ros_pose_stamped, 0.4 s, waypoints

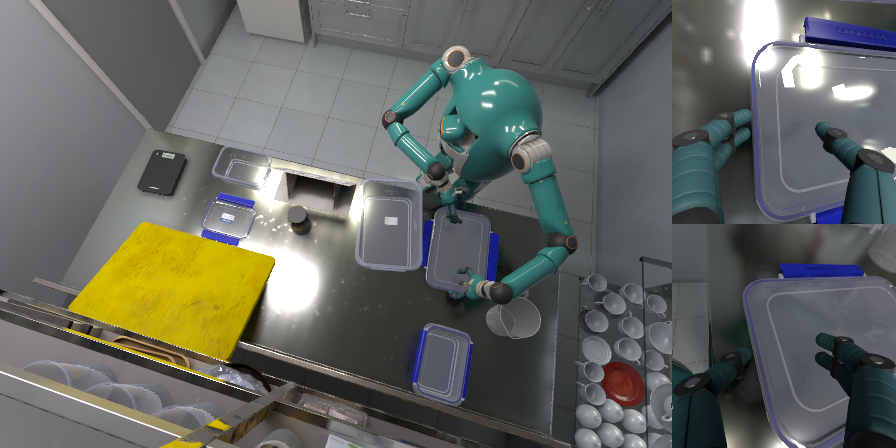R 211 259 881, -28 68 -67, 78 58 26, 71, tips 0 -45 146, 12 43 147, -12 43 147. L 381 508 886, 15 -43 -89, -68 -70 22, 71, tips 0 44 146, 12 -42 146, -12 -46 147. Base. Camera 880 565 2246, -11 -34 -93, -91 41 -4
right_pose: {position: {x: 0.2106, y: 0.2591, z: 0.8809}, orientation: {x: -0.366, y: -0.839, z: -0.280, w: 0.290}}
right_gripper: {position: 0.0708}
right_thumb: {thumb_x: 0.0000, thumb_y: -0.0451, thumb_z: 0.1461}
right_index: {index_x: 0.0115, index_y: 0.0427, index_z: 0.1468}
right_middle: {middle_x: -0.0115, middle_y: 0.0429, middle_z: 0.1467}
left_pose: {position: {x: 0.3812, y: 0.5081, z: 0.8856}, orientation: {x: 0.910, y: -0.342, z: 0.151, w: 0.179}}
left_gripper: {position: 0.0713}
left_thumb: {thumb_x: 0.0000, thumb_y: 0.0440, thumb_z: 0.1458}
left_index: {index_x: 0.0115, index_y: -0.0424, index_z: 0.1464}
left_middle: {middle_x: -0.0115, middle_y: -0.0463, middle_z: 0.1471}
base: {forward: 0.0000, left: 0.0000, turn_left: 0.000}

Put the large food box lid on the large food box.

right_pose: {position: {x: 0.2203, y: 0.2710, z: 0.8820}, orientation: {x: -0.367, y: -0.839, z: -0.280, w: 0.289}}
right_gripper: {position: 0.0702}
right_thumb: {thumb_x: 0.0000, thumb_y: -0.0446, thumb_z: 0.1457}
right_index: {index_x: 0.0115, index_y: 0.0431, index_z: 0.1468}
right_middle: {middle_x: -0.0115, middle_y: 0.0425, middle_z: 0.1467}
left_pose: {position: {x: 0.3712, y: 0.4957, z: 0.8867}, orientation: {x: 0.910, y: -0.341, z: 0.151, w: 0.181}}
left_gripper: {position: 0.0700}
left_thumb: {thumb_x: 0.0000, thumb_y: 0.0443, thumb_z: 0.1458}
left_index: {index_x: 0.0115, index_y: -0.0428, index_z: 0.1465}
left_middle: {middle_x: -0.0115, middle_y: -0.0427, middle_z: 0.1465}
base: {forward: 0.0001, left: -0.0002, turn_left: 0.000}
